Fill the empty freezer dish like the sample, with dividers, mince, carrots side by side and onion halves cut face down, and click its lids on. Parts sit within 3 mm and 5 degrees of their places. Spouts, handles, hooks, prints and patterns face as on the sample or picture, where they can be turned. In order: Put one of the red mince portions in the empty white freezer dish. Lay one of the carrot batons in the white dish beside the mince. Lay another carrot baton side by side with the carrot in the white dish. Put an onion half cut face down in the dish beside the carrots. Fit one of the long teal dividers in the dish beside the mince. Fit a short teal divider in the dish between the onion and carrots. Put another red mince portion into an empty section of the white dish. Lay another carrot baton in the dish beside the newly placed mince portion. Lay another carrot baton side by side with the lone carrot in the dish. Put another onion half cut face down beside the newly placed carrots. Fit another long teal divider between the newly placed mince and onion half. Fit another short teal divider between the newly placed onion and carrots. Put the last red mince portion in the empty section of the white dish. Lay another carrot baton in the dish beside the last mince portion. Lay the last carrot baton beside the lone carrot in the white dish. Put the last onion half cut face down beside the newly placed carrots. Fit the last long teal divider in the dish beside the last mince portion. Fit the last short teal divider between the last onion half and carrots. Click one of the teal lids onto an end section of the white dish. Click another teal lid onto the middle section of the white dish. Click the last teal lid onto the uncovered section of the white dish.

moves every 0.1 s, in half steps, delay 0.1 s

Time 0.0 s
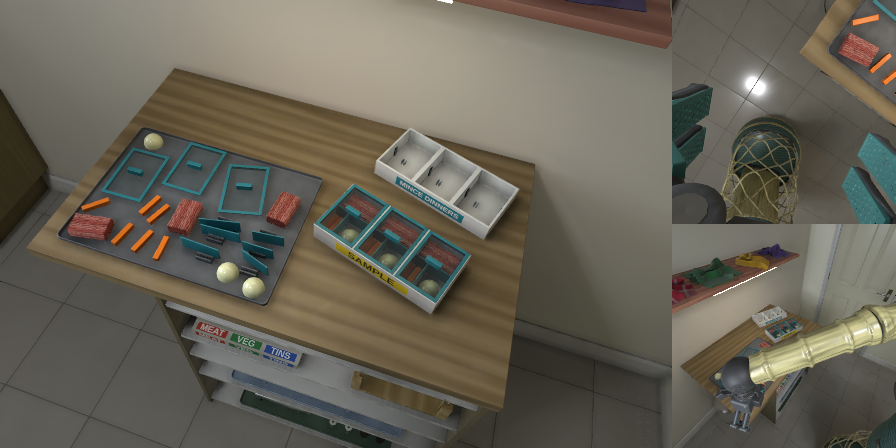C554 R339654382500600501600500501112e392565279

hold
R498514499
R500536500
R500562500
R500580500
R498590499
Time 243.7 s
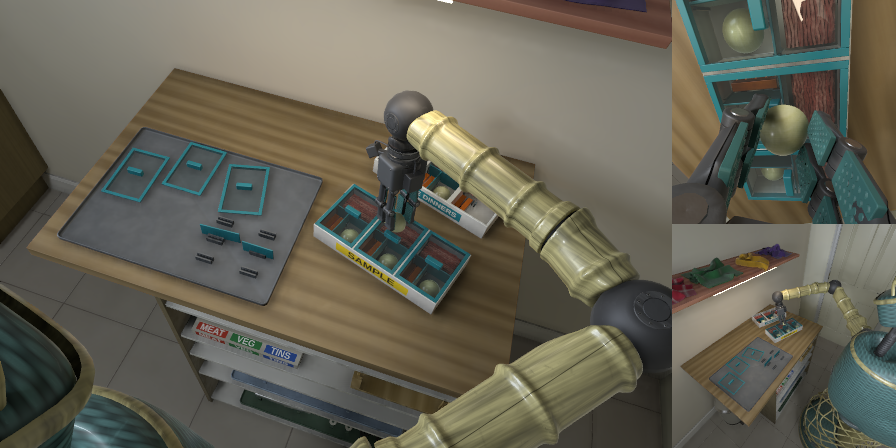C554 R543713410504598480587506549035e602649319

R602500542502484501500
R602502544502484501500e505512496
R602504544502486501500e504518502
R604508543502486501500
R601512541502484501500
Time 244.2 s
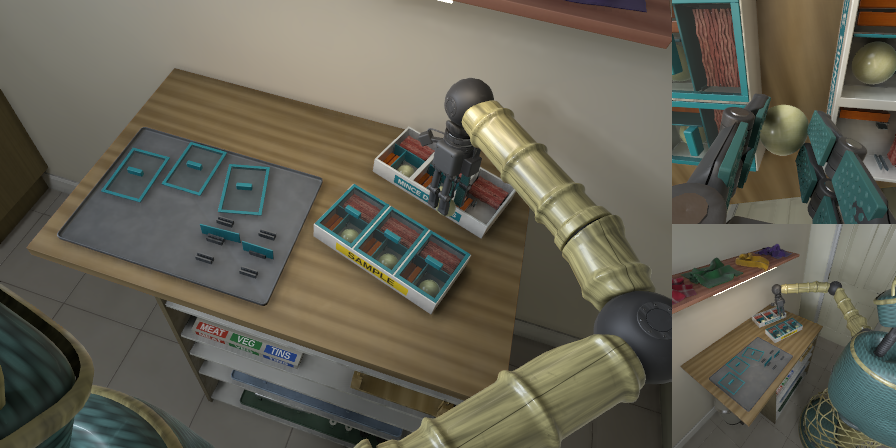C554 R571714421503598482579508560035e604653317

R589516537502484501500
R578520533502486501500e496516512
R559524525502490501500
R539524516502492501500
R518514510
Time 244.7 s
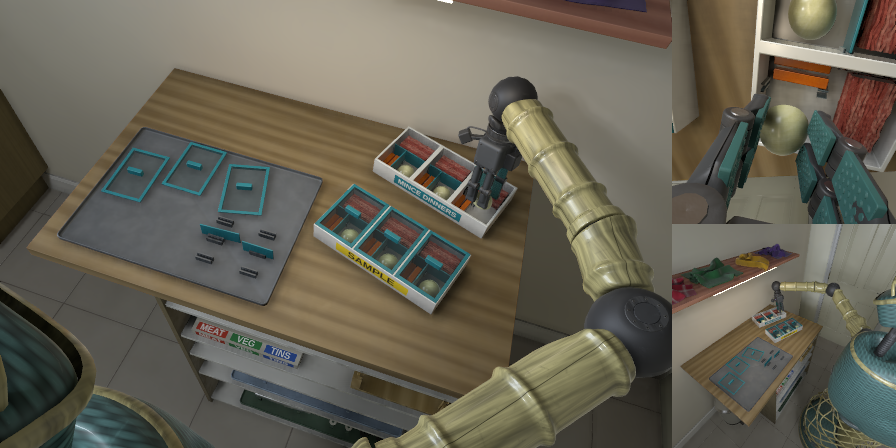C554 R593719429503598482572510569035e603656320

hold
hold
R497498501501500498500
R500502500
R499514497
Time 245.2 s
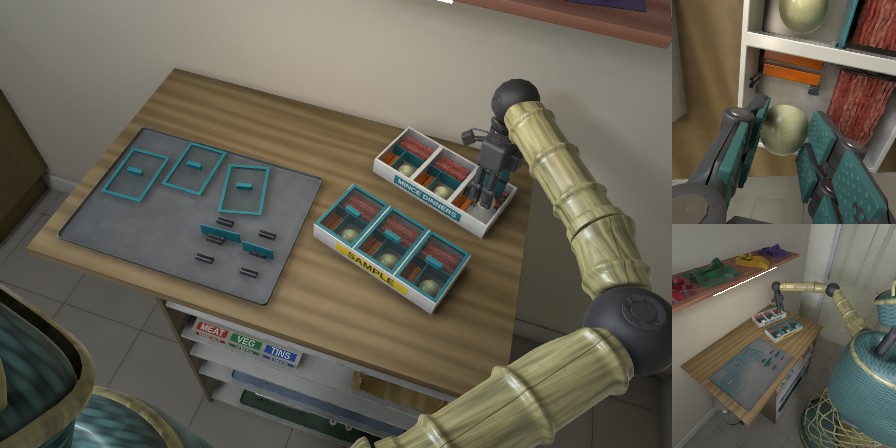C554 R594720430503599483571510570035e603656321

R497528494
R498538492
R499542493
R499536493e506516494
R498528495e505516496
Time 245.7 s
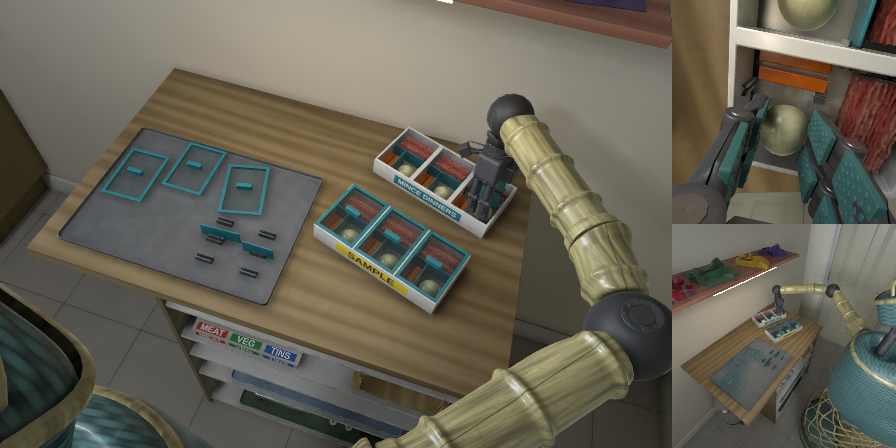C554 R594729429504599483571509570035e604658320

R499518497e503512499
R498508499
R498502499
hold
hold
hold
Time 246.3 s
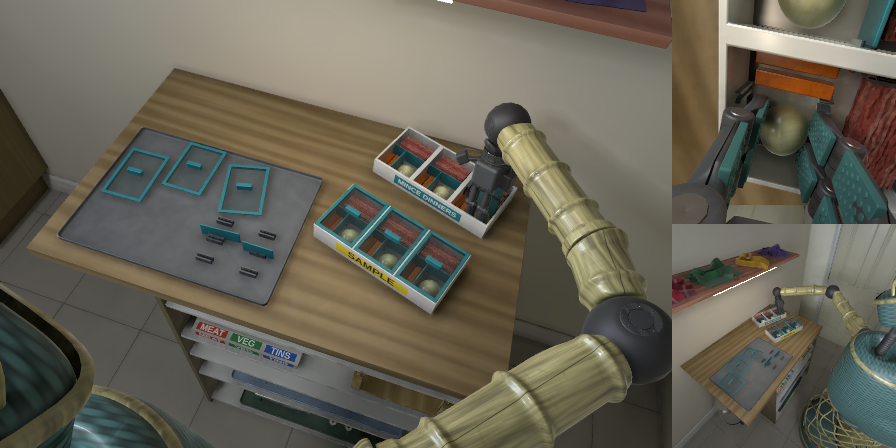C554 R594733428503599483571509570035e605661319

hold
hold
R497496501
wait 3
R498498499500500500504
hold
hold
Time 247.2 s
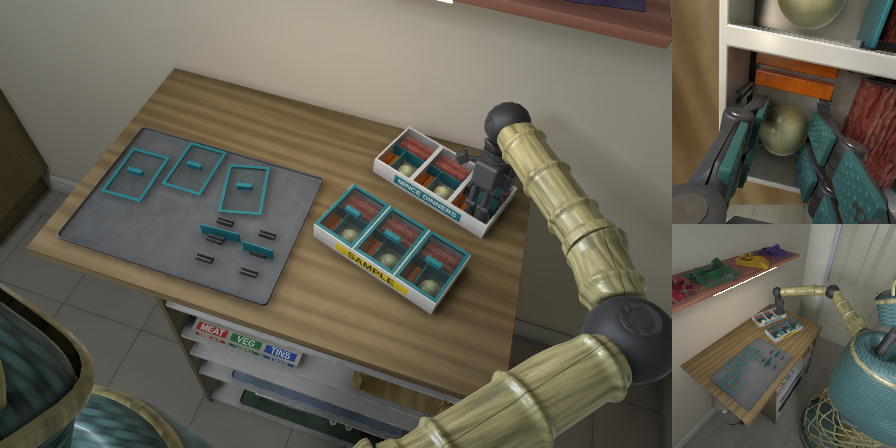C554 R594733428503599483571509570036e604661320

hold
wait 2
R498478504
R496456507
R485436508
R469430503e494476503
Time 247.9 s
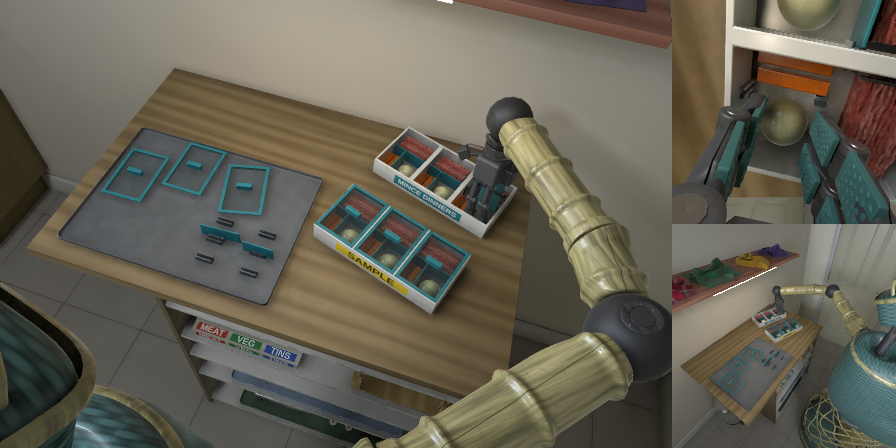C554 R594728429503599483571509570039e604659320

R436444497500498500500e496482500
R406466488500494500490e495486504
R389482486502492501500e495488504
R388488485502490501500e494490506
R388494485504488502500e492490511
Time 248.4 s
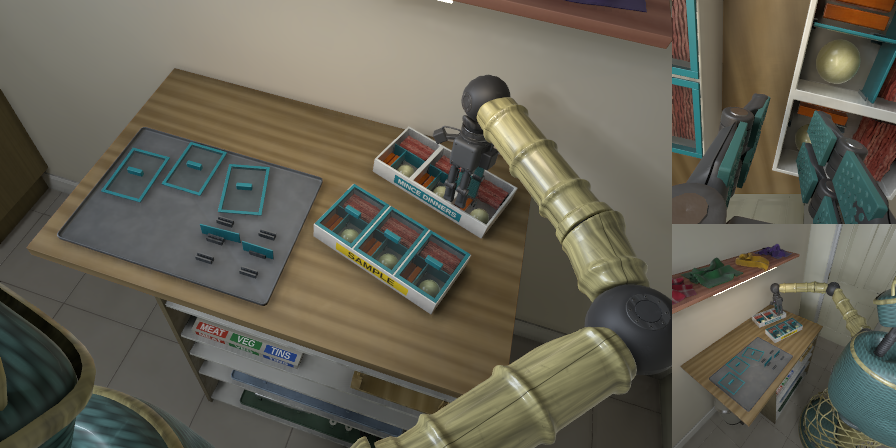C554 R575716427504599485568509573030e603654320

R388498485504488502500e490490515
R386500484504488502500e488492518
R386498484503488504500e485492524
R386500484503488504500e483494527
R388500485504488502500e477490533
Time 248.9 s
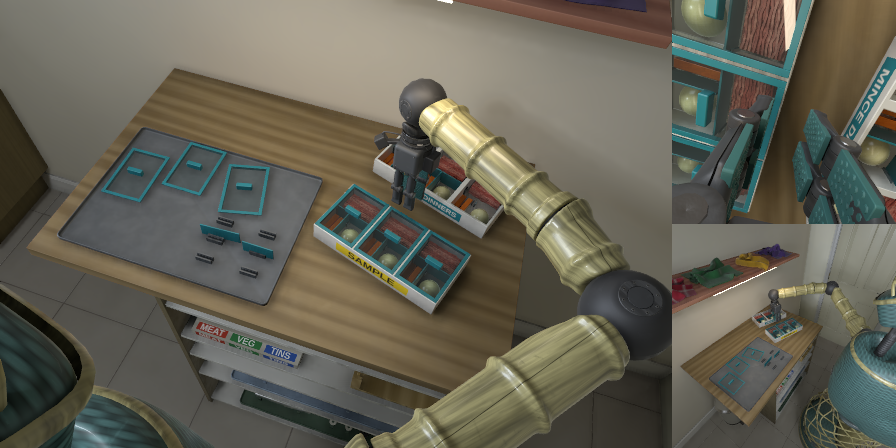C554 R545715423505599489560506580029e600651325

R388500485504488502500e473488538
R388500485503488504500e473492538
R388500485503488504500e468490542
R388500485503488504500e465490544
R388500485503488504500e461490547
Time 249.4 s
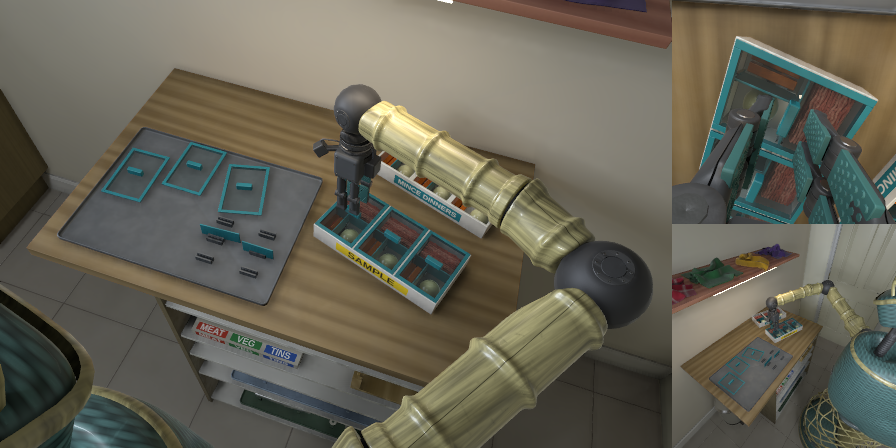C554 R515715419505600492550504586030e592648335

R387500482503490504500e458492548
R389500483503490504500e455490549
R389500486503488504500e449490552
R389500486504488502500e447490551
R388502485504488502500e441494554
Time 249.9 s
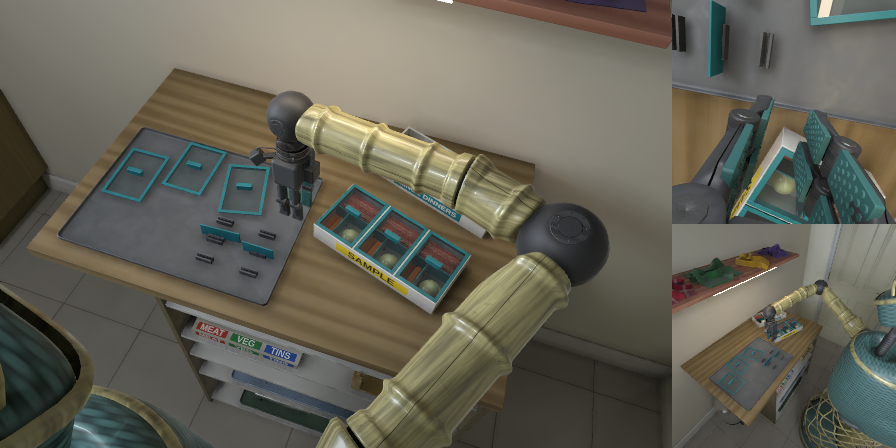C554 R485715415503600495540503591029e580645348

R388506485503488504500e439496554
R391510487504488505500e438498551
R403518486504488505500e441502546
R416522487503488504500e449508540
R437524491501492503500
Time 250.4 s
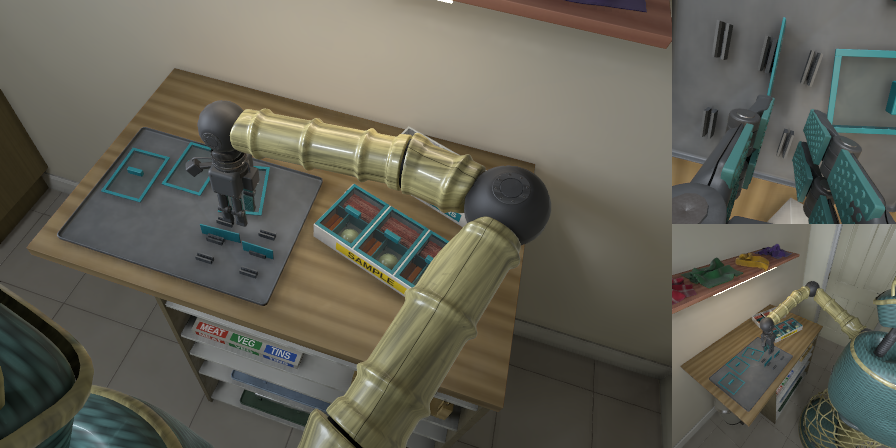C554 R456718411501600499530500595029e563644362

R457522495501494503500
R480514498
R494504499
hold
hold
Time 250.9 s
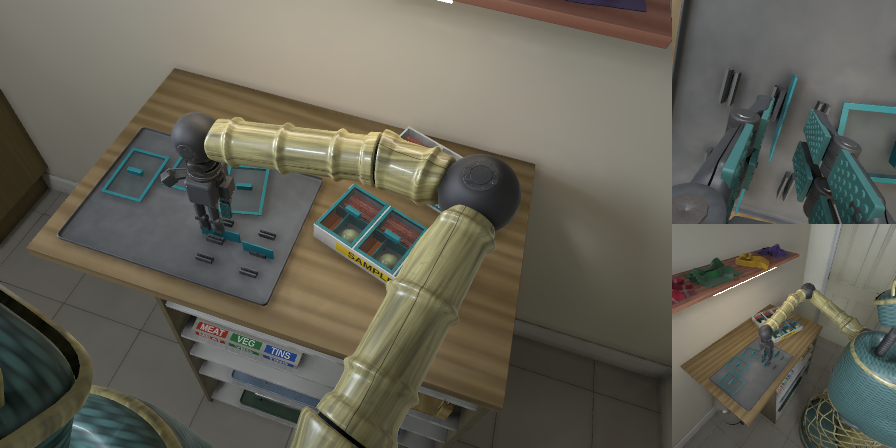C554 R446722410500600500525500597029e556645367

R500500500
hold
R503502499
R503502499
hold
hold
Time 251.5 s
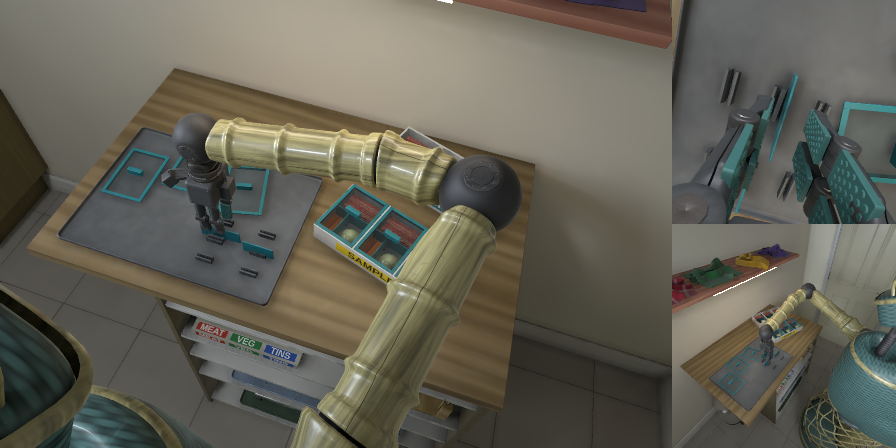C554 R447723409500600500525500597029e557645367

hold
R501512498
R501524498e503518504
R501528498
R501524498
